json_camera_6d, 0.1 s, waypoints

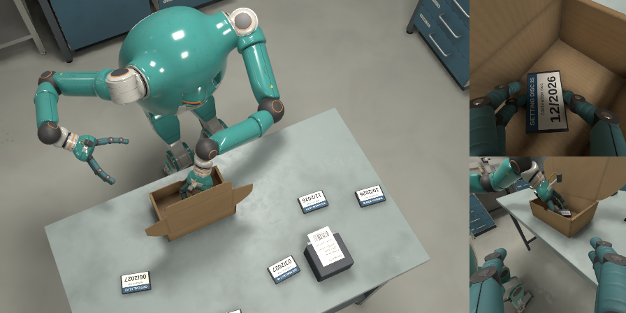R -395 14 1820, 86 38 35, -25 90 -36, 126, tips 0 -75 146, 12 74 147, -12 74 147. L -138 174 1850, -21 84 50, -89 -38 27, 59, tips 0 32 146, 12 -49 147, -12 -40 150. Base. Camera 2620, 1 -44 -90
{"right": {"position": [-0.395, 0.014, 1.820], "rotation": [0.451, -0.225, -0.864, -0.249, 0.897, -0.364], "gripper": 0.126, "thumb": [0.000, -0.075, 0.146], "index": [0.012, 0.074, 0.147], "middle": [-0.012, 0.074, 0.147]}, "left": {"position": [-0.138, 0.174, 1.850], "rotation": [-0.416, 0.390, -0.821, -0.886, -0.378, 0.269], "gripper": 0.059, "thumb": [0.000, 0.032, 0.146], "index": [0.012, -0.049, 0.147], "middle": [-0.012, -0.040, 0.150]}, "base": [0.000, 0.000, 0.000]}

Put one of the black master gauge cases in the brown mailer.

{"right": {"position": [-0.395, 0.015, 1.820], "rotation": [0.449, -0.227, -0.864, -0.249, 0.897, -0.365], "gripper": 0.126, "thumb": [0.000, -0.075, 0.146], "index": [0.012, 0.074, 0.147], "middle": [-0.012, 0.074, 0.147]}, "left": {"position": [-0.138, 0.176, 1.855], "rotation": [-0.416, 0.390, -0.821, -0.886, -0.377, 0.270], "gripper": 0.045, "thumb": [0.000, 0.026, 0.145], "index": [0.012, -0.049, 0.147], "middle": [-0.012, -0.031, 0.149]}, "base": [0.000, 0.000, 0.000]}
